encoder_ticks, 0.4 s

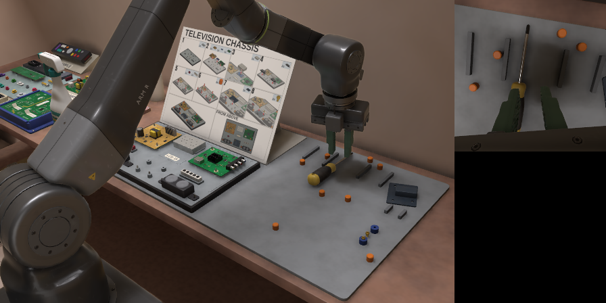R joints 5 55 64 3 54 -20, 696 -107 772, 12 3 -99, 24 -97 0, 24. Torso joints 351. Base. Camera -167 -620 1355, 61 61 -50, 68 -73 -7
2101,2677,2773,2083,2662,1819,24,351,0,0,2048

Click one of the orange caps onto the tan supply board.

2142,2790,2556,2051,2777,2034,24,351,0,0,2048
